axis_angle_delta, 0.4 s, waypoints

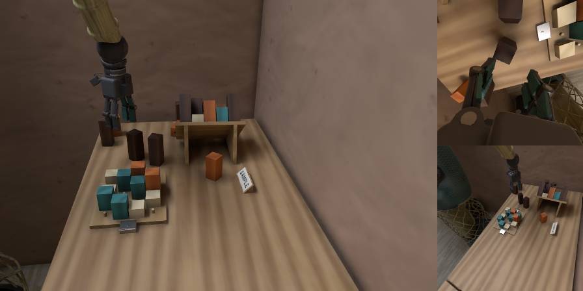R 640 -74 145, 1 0 -100, -88 -48 -1, 62. Base. Camera 335 -1075 591, 50 73 -47, 83 -55 3

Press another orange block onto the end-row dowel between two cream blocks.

position: 2.1 11.3 -0.4; rotation: 0.01 0.01 -1.00 25.1
base: 0.0 0.0 0.0
